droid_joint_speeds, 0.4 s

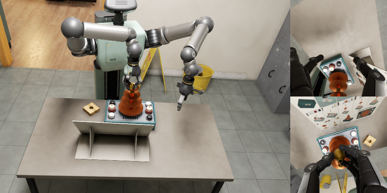R joints 135 16 -99 122 -69 38 -39, 359 -13 333, 1 -1 -100, -53 -85 0, 23, tips 0 -18 145, 23 10 144, 0 22 148, -23 9 145. L joints 133 38 -127 105 -73 30 -78, 520 242 281, -1 -1 -100, 66 -75 1, 80, tips 0 50 145, 23 -103 129, 0 -48 146, -23 -99 133. Torso joints 685. Base. Camera 1428 -445 1245, -68 34 -65, 37 93 9

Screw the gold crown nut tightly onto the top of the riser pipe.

[-0.01, -0.20, 0.29, 0.16, 0.07, 0.02, 0.59, 0.94, 0.000, -0.003, 0.001, 0.000, 0.000, 0.000, 0.000, 0.002, 0.000, 0.000, -0.003, 0.000, 0.00, -0.02, 0.00, 0.00, -0.01, 0.00, 0.01, 0.37, 0.000, 0.000, 0.000, 0.000, 0.000, 0.000, 0.000, 0.000, 0.000, 0.000, 0.003, 0.003, 0.000, 0.000, 0.000, 0.000]
